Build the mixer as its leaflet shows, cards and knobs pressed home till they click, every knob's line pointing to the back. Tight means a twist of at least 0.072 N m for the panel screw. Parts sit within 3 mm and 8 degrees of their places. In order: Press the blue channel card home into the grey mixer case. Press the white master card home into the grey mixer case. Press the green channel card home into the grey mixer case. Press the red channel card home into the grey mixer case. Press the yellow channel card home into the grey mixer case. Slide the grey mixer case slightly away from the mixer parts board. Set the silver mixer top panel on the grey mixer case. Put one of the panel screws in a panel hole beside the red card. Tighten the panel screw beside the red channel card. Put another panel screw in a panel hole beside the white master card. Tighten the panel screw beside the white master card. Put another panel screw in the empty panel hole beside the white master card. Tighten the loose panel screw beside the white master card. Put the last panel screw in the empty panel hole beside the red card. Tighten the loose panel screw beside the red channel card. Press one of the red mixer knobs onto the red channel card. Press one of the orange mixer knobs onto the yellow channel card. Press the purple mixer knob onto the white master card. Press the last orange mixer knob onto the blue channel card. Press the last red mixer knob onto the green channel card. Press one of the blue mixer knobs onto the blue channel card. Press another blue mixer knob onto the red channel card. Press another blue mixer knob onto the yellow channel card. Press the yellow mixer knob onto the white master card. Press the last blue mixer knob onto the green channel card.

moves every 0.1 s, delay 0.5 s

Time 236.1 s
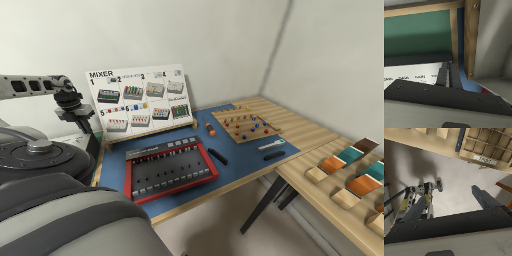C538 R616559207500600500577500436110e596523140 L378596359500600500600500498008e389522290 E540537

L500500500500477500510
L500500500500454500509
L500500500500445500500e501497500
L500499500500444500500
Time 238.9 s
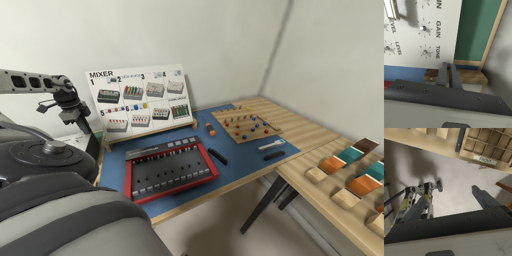C538 R616559207500600500577500436110e596523140 L378596359500600500495500600008e391518291 E540537

L500500500500556500500
L500500500500556500500
L500500499500556500500e497507498
L500500499500552500500
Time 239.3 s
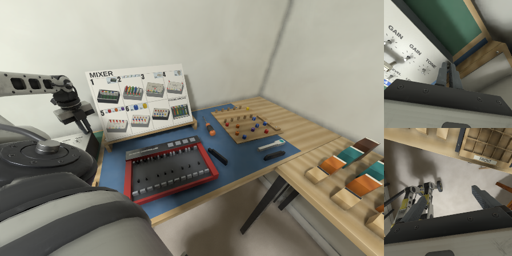C538 R616559207500600500577500436110e596523140 L378596359500600500569500572008e390520290 E540537

L500500499500533500500
hold
L500500500500502500500
hold
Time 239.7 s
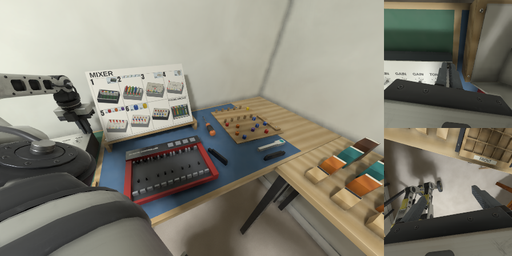C538 R616559207500600500577500436110e596523140 L378596359500600500600500508008e389521290 E540537

hold
L500500499500477500510
L500500499500454500509
L500500500500445500500
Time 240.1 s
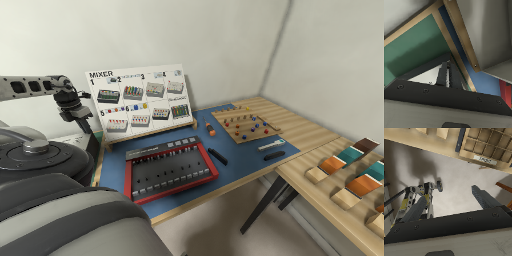C538 R616559207500600500577500436110e596523140 L378596359500600500595500469008e389523289 E540537

L500500501500444500500e501499502
L499500501500444500500
L500500500500444500500
L500500500500444500500
L500500500500445500500
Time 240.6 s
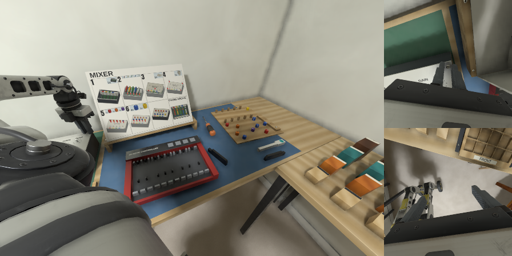C538 R616559207500600500577500436110e596523140 L378596358500600500600500501017e389522290 E540537

L500500500500445500500e502495501
L500499500500444500500
L500500500500444500500
L500500500500444500500e502496502
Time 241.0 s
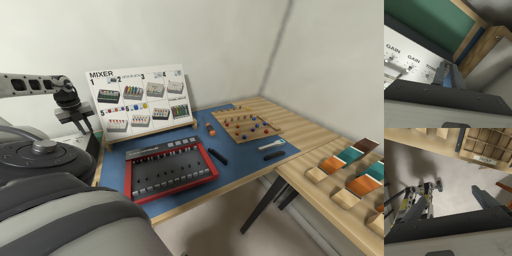C538 R616559207500600500577500436110e596523140 L378596359500600500560500580017e390520291 E540537

L500500500500444500500
L500500500500444500500
L500500500500445500500
L500500500500452500483e502497502
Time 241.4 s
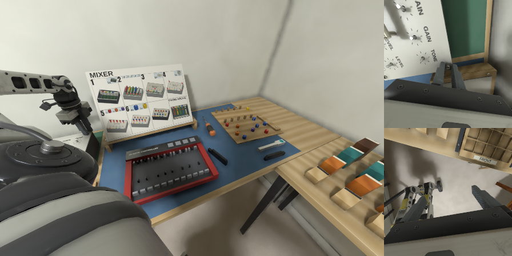C538 R616559207500600500577500436110e596523140 L378596359500600500493500600017e391518291 E540537

L500500500500490500500
L500500500500531500500
L500500500500552500500
L500500500500555500500
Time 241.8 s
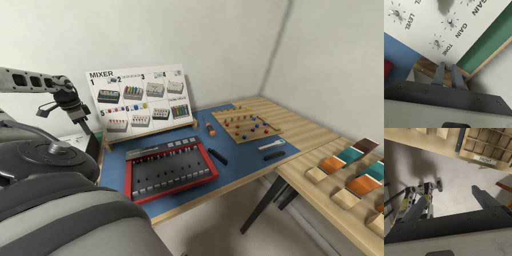C538 R616559207500600500577500436110e596523140 L378596359500600500416500554017e393515293 E540537

L500500500500556500500e496507495
L500500500500556500500
L500500500500556500500
L500500500500556500500
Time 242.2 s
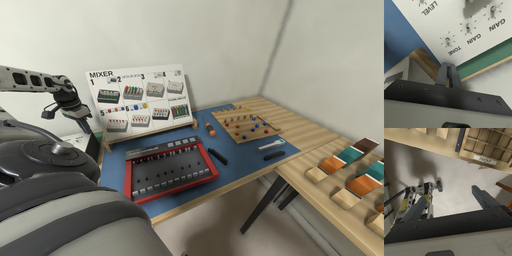C538 R616559207500600500577500436110e596523140 L378596359500600500417500556008e392516292 E540537

L500500500500556500500
L500500500500555500500e497507497
L500500500500555500500
L500500500500556500500
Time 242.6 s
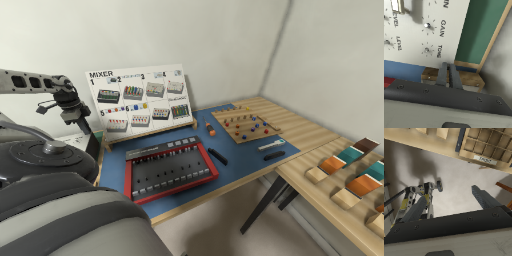C538 R616559207500600500577500436110e596523140 L378596359500600500485500599008e391518291 E540537

L500500500500556500500
L500500500500556500500
L500500500500556500500e498505497
L500500500500552500500
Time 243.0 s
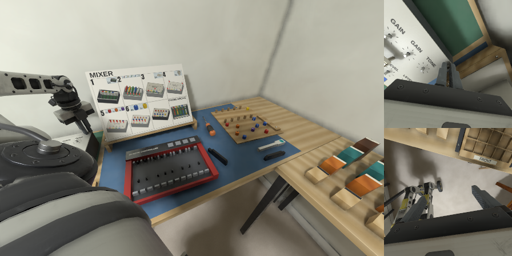C538 R616559207500600500577500436110e596523140 L378596359500600500553500585008e390520291 E540537

L500500500500533500500
hold
L500500499500502500500
hold
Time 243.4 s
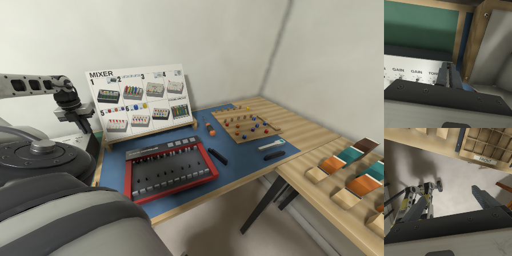C538 R616559207500600500577500436110e596523140 L378596359500600500600500508008e389522290 E540537

hold
L500500500500477500510
L500500500500454500509e501498502
L500500500499445500500
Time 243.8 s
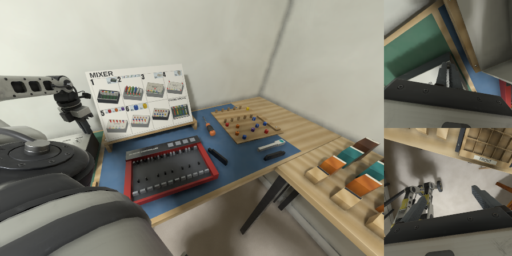C538 R616559207500600500577500436110e596523140 L378596359500600500595500469008e389523290 E540537

L500500499500445500500
L500500499500444500500e501496500
L500500499500444500500
L500500501500444500500
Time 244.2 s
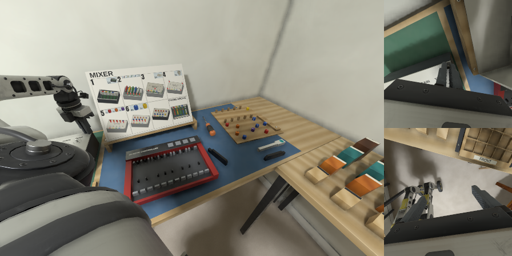C538 R616559207500600500577500436110e596523140 L378596359500600500600500491008e389522290 E540537

L500499501500444500500
L500499500500444500500e501498502
L499500500500445500500
L500501500500445500500
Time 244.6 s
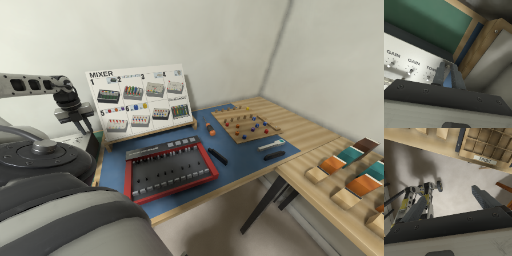C538 R616559207500600500577500436110e596523140 L378596358500600500575500566017e390520290 E540537

L500500500500444500500
L500499500500444500500
L500499500500444500500e502496502
L500500500500444500500
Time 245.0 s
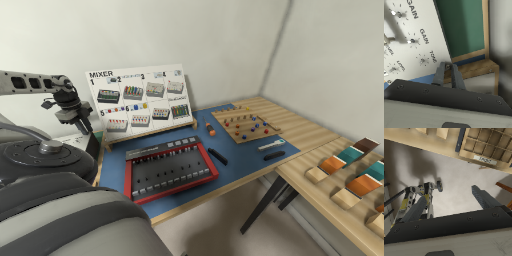C538 R616559207500600500577500436110e596523140 L378596359500600500493500600017e391518291 E540537

L500501500500452500483
L500500500500490500500
L500500500500531500500
L500500500500552500500
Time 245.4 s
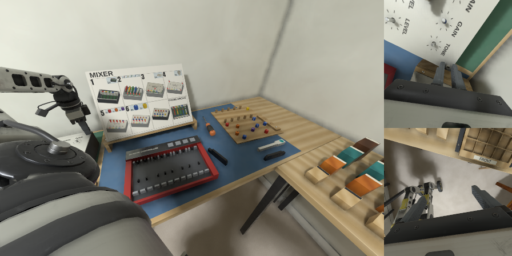C538 R616559207500600500577500436110e596523140 L378596359500600500422500563017e392516292 E540537

L500500500500556500500e496507495
L500500500500556500500
L500500500500556500500
L500500500500555500500
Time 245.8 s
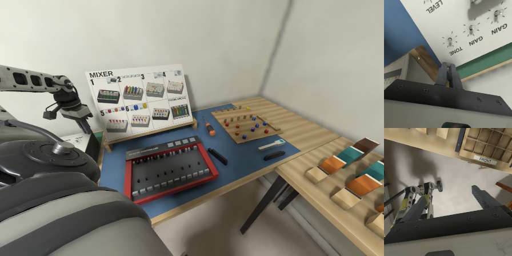C538 R616559207500600500577500436110e596523140 L378596359500600500408500539008e393515293 E540537

L500500500500555500500e497506496
L500500500500556500500
L500500500500556500500
L500499500500556500500
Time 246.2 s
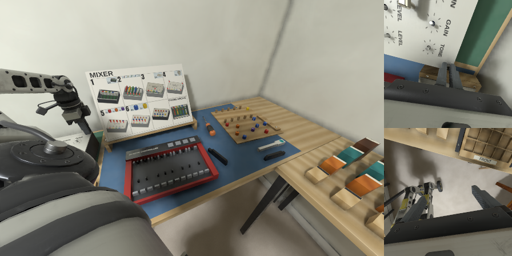C538 R616559207500600500577500436110e596523140 L378596359500600500465500594008e391517292 E540537

L500499500500556500500e498505499
L500499500500556500500
L500499500500556500500
L500499500500555500500e498505499
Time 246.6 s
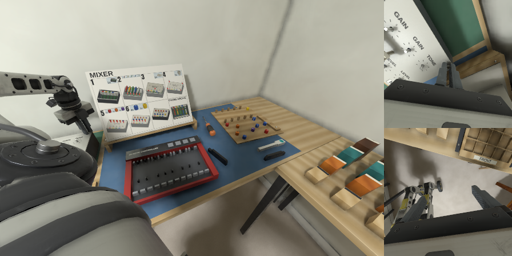C538 R616559207500600500577500436110e596523140 L378596359500600500545500589008e390520291 E540537

L500499500500552500500
L500499500500533500500
L500499500500512500500
L500499500500502500500
